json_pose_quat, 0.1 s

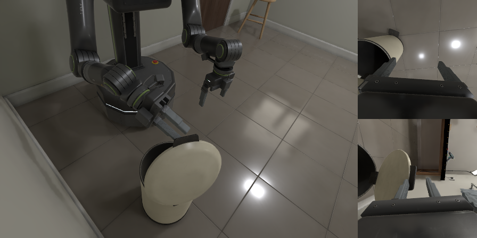R 730 -241 617, 87 35 -34, 32 12 94, 44. L 598 41 511, 0 0 -100, 0 100 0, 110. Camera 936 -452 992, -48 47 -74, 59 80 12
{"right": {"position": [0.730, -0.241, 0.617], "rotation": [0.322, 0.462, 0.676, 0.476], "gripper": 0.044}, "left": {"position": [0.598, 0.041, 0.511], "rotation": [0.001, 0.000, -1.000, -0.001], "gripper": 0.110}}

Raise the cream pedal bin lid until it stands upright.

{"right": {"position": [0.775, -0.256, 0.629], "rotation": [0.338, 0.498, 0.636, 0.483]}}
